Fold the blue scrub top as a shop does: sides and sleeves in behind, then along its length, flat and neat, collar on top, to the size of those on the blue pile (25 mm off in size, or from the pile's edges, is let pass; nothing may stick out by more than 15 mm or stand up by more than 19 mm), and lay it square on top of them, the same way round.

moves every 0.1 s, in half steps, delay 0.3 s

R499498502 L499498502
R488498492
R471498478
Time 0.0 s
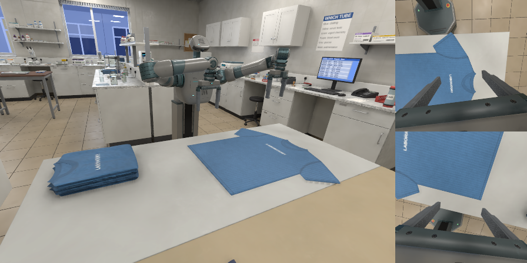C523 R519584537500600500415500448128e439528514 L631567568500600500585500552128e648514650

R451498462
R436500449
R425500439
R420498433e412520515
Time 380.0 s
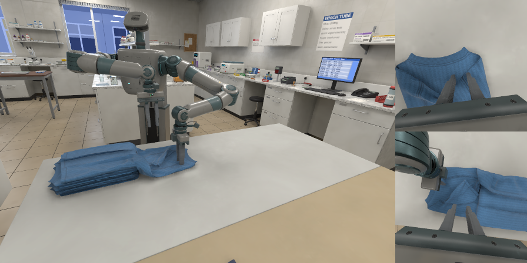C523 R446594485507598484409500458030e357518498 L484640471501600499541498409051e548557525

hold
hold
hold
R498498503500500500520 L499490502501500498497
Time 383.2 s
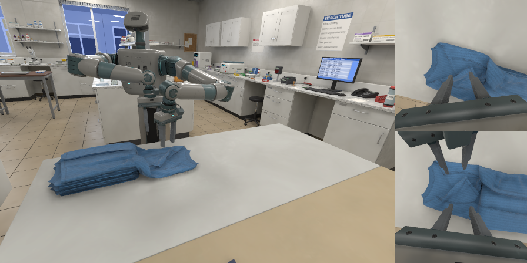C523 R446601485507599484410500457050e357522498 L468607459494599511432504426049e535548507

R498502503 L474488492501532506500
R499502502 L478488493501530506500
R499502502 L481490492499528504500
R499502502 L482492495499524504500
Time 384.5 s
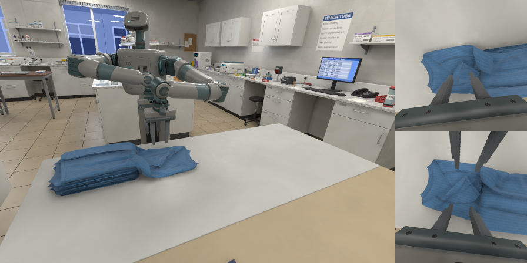C523 R446603485507599485410500457050e357523498 L460604456493599516410500456049e529548501

L545536545497502498497
L548542547497502498500
L549550548497500498497
L551556546496500499500
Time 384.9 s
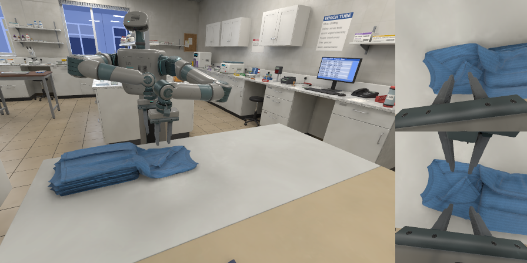C523 R446603485507599485410500457050e357523498 L465608461493599514410500456040e535549507

L551560542494500498497
L549564538494500498500
L545566533495500497497
L541566528495500497500
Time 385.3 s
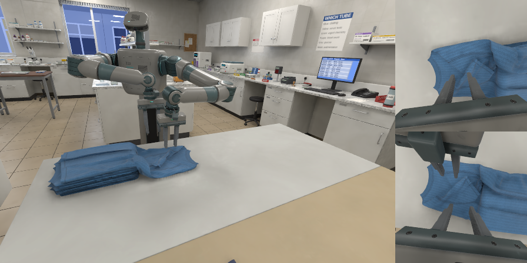C523 R446603485507599485410500457050e357523498 L473616468494599511410499457034e543550516

L535564524495500497500
L531562521495500497500
L524556519
L519546515497500498500
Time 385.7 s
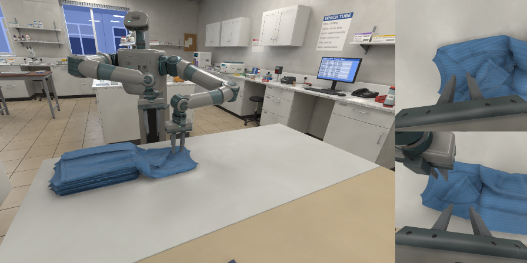C523 R446603485507599485410500457050e357523498 L481627473495600509410499457031e548552523

L512528508
hold
hold
hold
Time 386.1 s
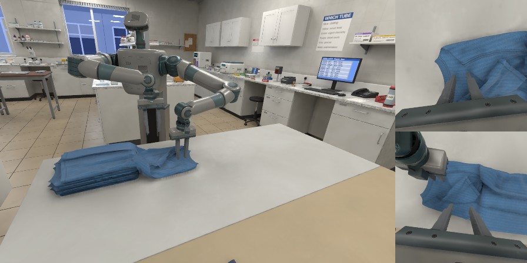C523 R446603485507599485410500457050e357523498 L485637475497600507410500457031e550553527

hold
L498500503
L499504502
L499506502
L499508502
L499508502
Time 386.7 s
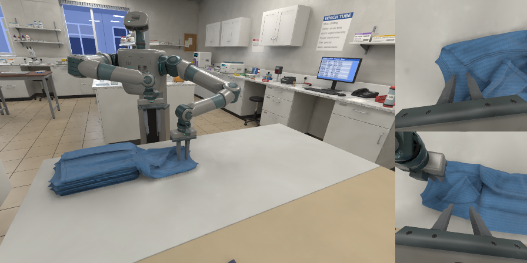C523 R446603485507599485410500457050e357523498 L486638475497600506410500457031e550554527

L501510503
L501508503
L498504503500500500497
L499498502500500500508
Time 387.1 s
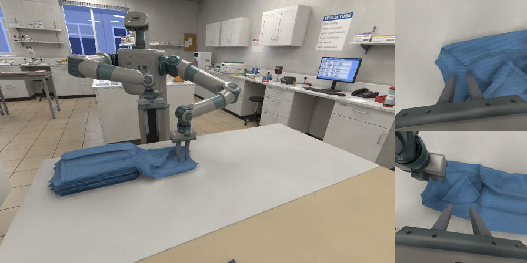C523 R446603485507599485410500457050e357523498 L486639475497600506410500457031e550554527

hold
L499498502
hold
hold
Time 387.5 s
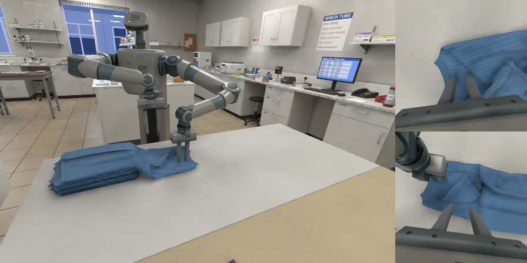C523 R446603485507599484410500457050e357523498 L486640475497600506410500457029e550555527

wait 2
L501498506
L503500509
L506500516
L510500521
L514500529
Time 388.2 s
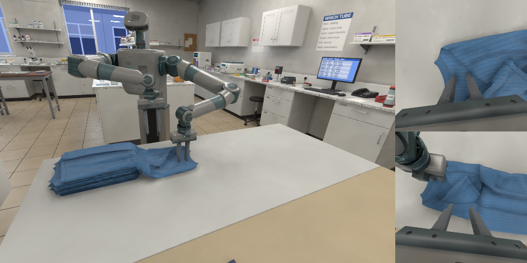C523 R446603485507599485410500457050e357523498 L486640476497600506410500457029e550554527

L518500534
L520500538
L520500538
L519500537
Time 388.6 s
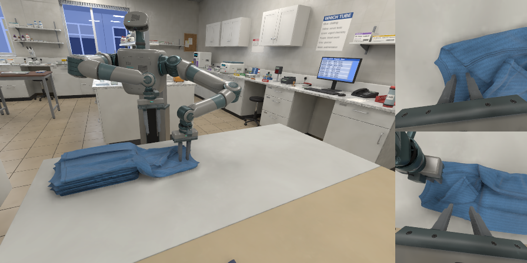C523 R446603485507599485410500457050e357523498 L488640479496600506410499457029e552553530

L516500533
L514500526
L511500522
hold
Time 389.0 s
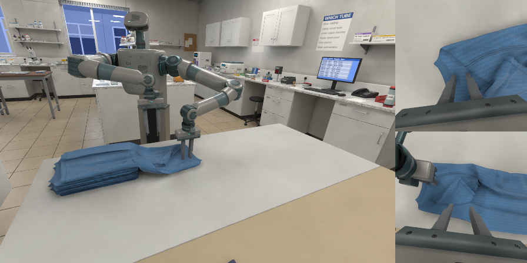C523 R446603485507599485410500457050e357523498 L491640485496600506410499457029e555550535

hold
hold
hold
hold
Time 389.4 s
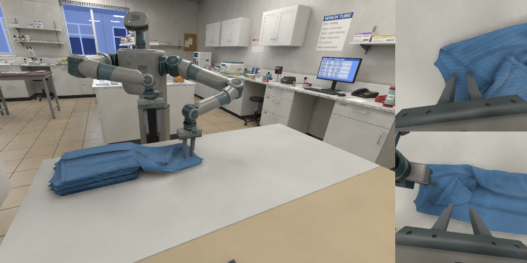C523 R446603485507599485410500457050e357523498 L493640487496600506410499457029e557549537

hold
L499484502500500500520
L498468499
L496450492503502499500
L493440488
L488434485
L486432481504500501500
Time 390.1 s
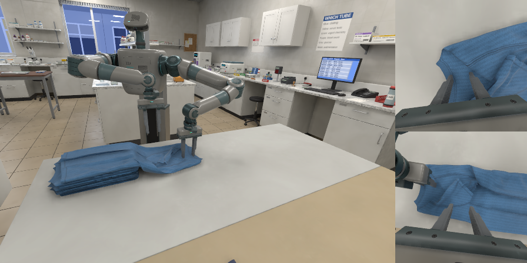C523 R446603485507599485410500457050e357523498 L493637487496600506410499457049e557548537

L480430477
L474430470506500502500
L466430465506500502500
L458432459505500503500
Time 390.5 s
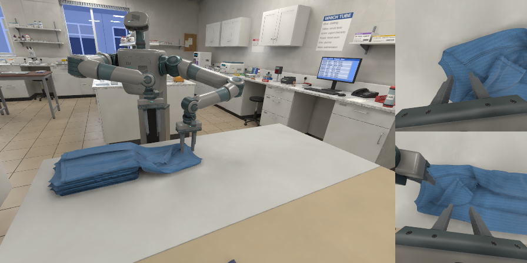C523 R446603485507599484410500457050e357523498 L491627484496600508409500458049e556546534

L451436455505500503500
L446440451
L441444448504500501500
L439450447504500501500
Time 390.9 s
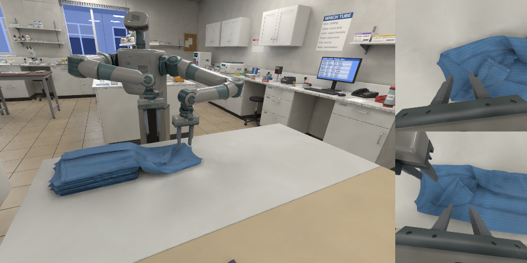C523 R446603485507599484410500457050e357523498 L486616478495599511410500457049e551547526

L439460447504500501500
L442466451503500502500e441498433
L447474454e449500446
L454480464502500501500e454502454
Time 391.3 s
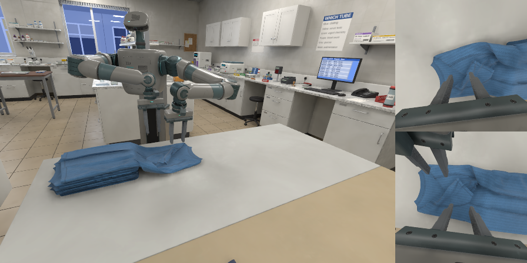C523 R446603485507599484410500457050e357523498 L477608469494599514410500457049e543548515

L468486476e468500469
Le482502483
hold
hold
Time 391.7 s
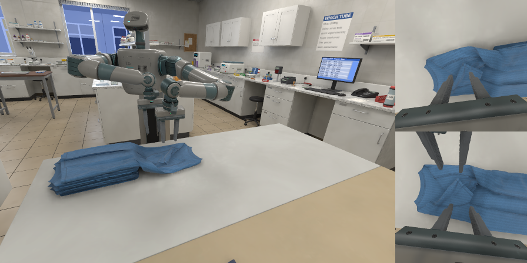C523 R446603485507599484410500457050e357523498 L469604462493599516409500458049e535548507

hold
R494506508500500500496 L507508507500500500497
R489516517 L517518511498500499500
R483528525502500501496 L528528516497500498497
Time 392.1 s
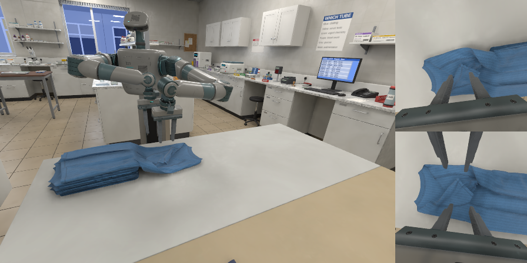C523 R446603485507599484410500457050e357523498 L467603460493599516409500457049e534548506

R481536531503500502500 L534536521
R479544531503500502496 L540544523494500498497
R478550533504500501500 L544552525494500498500
R476554535504500501496 L544556525494500498497
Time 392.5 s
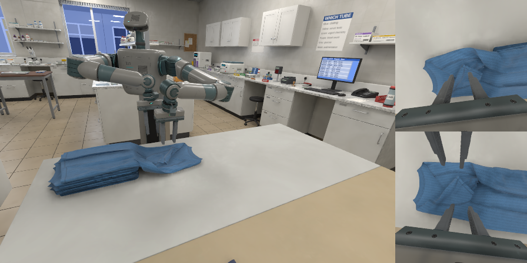C523 R444607488507599485410500457042e356525498 L471607462494599515409501458043e537549510

R478558533506500502500 L542560524494498498500
R480560533505500503496 L540562523492498497497
R481562528507500504500 L537562520491500496500
R482560526507500504496 L535562519491500496497
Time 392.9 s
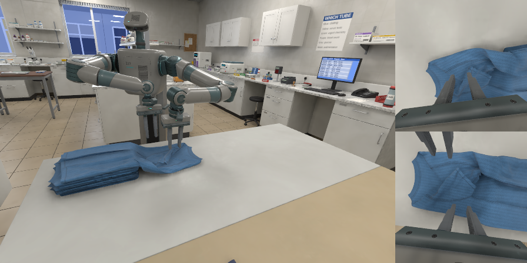C523 R441616493506599488410500457034e354531498 L478617466495599512410500457037e543551517

R484560523508500503500 L531562519491500496500
R485556519506500502496 L526558515491500496497
R488552518506500502500 L523554513492500494500
R488542514503500502496 L517546511493500496497
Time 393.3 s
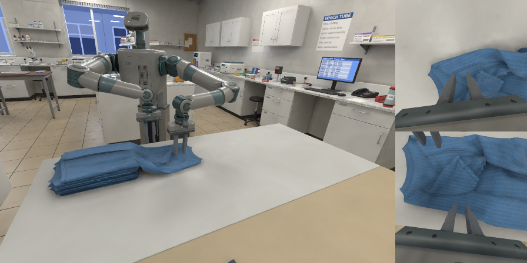C523 R438626497504600492410500457026e354537498 L484627469496600507410500457031e548552523

R492536512503500502500 L513536509495500497500
R496522507502500501496 L507522507496500499497
hold
R498502503500500500496 L499502504498500499497
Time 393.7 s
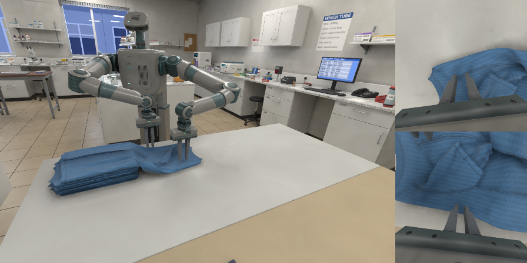C523 R437634499503600494410500457018e354542499 L488636470499600503410500457025e549554526

hold
R498498503500500500497 L499498502500500500497
hold
L499496502500500500497
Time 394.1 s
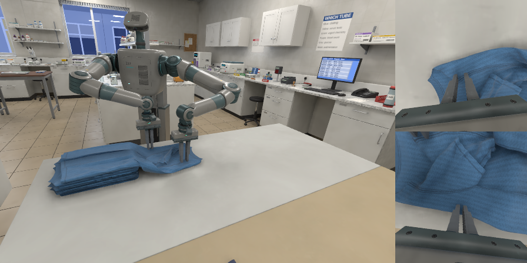C523 R437636499502600495410500457009e354544499 L488637471499600502410500457019e550554527

R499498502
L499496502500500500497
R500498500 L497498501
L499498502500500500497
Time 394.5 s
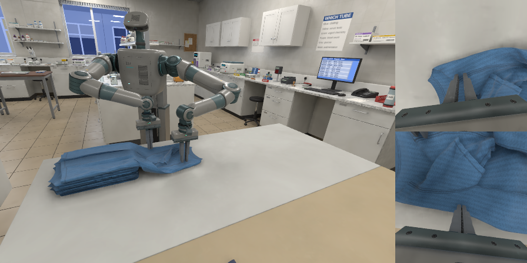C523 R437636499502600495410500457003e354544499 L488637471499600502410500457013e550554527

hold
hold
R496504502 L499500502
R494510501 L499504502498500499500
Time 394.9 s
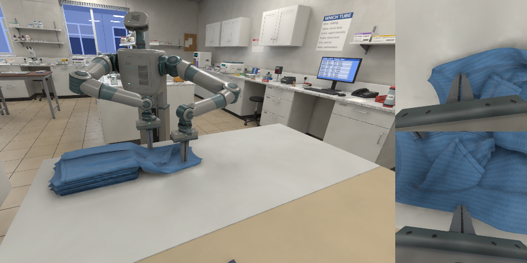C523 R437636499502600495410500457003e354544499 L488637471499600502410500457005e550554527

R494516501 L497508501
R494518501 L497508501498500499504
L497504501500500500504
L499502502500500500497
L499498502500500500497
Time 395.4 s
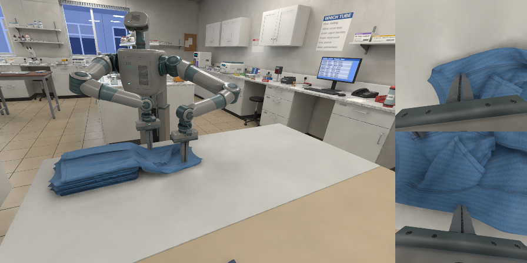C523 R436638499502600495410500457003e354545499 L488638471499600501410500457005e549555527

R499500502
hold
L499498502
hold
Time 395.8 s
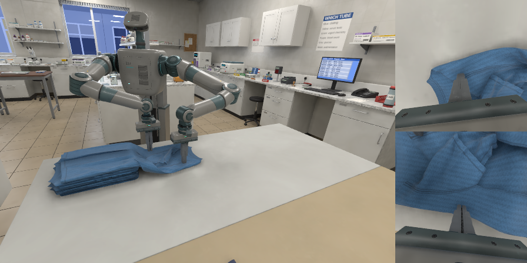C523 R436639499502600495410500457003e354545499 L488639470499600502410500457001e549555527

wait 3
R499502502
R499504502
hold
R499504502
hold
R499504502
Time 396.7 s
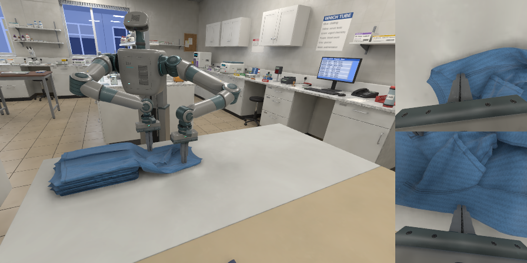C523 R436639499502600495410500457003e354546499 L488639470499600501410500457001e549555527

R499504502
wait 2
R499504502
R499506502 L499502502
L501504503
L501506503
L501506503
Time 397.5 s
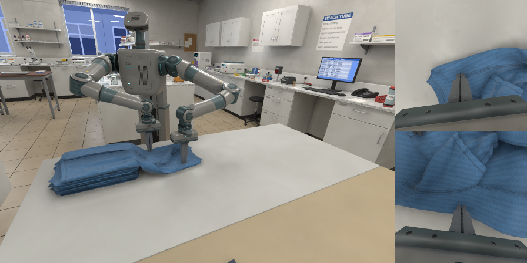C523 R436640499502600495410500457003e354546499 L488639470499600501410500457001e549555527

L499498502
hold
hold
hold
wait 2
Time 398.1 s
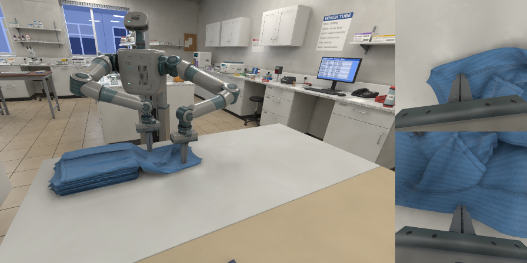C523 R436640499502600495410500457003e354546499 L488639470499600501410500457001e549555527

hold
L502500501
L504500501
L508500498
L512498496
L516500494
L517500492
L517500492
L514500493
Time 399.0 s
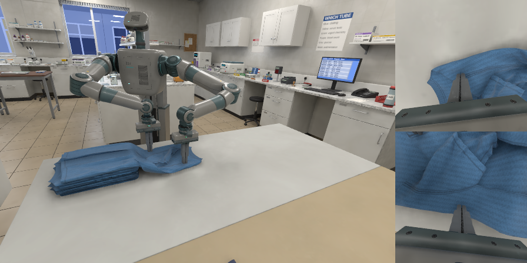C523 R436640499502600495410500457003e354546499 L490639470499600502410500457001e550555527

L511500495
hold
hold
hold
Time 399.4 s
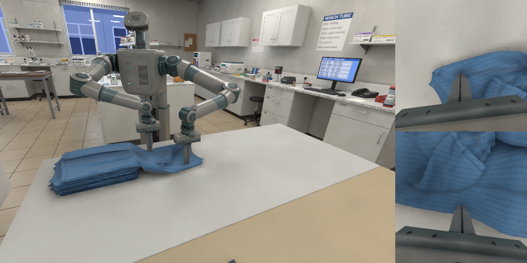C523 R436640499502600495410500457003e354546499 L492640469499600502410500457001e550554528

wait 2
L502500501
L503500499
L509500497
L513500495
L517500492
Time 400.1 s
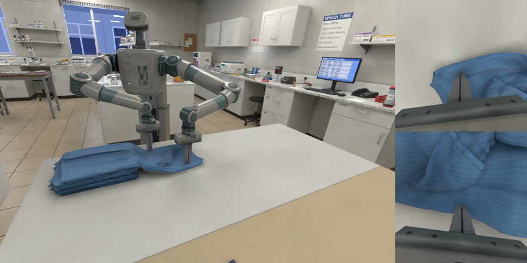C523 R436640499502600495410500457003e354546499 L493640468499600502410500457001e550554528

L518500491
L518500491
L517500492
hold
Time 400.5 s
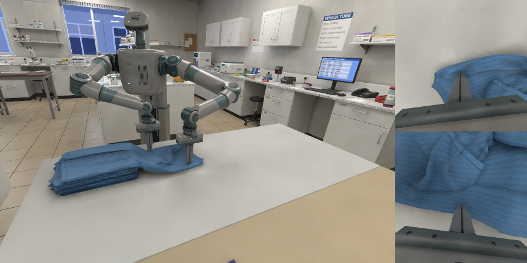C523 R436640499502600495410500457003e354546499 L495640467499600502410500457001e551554529

L507500497
hold
hold
hold
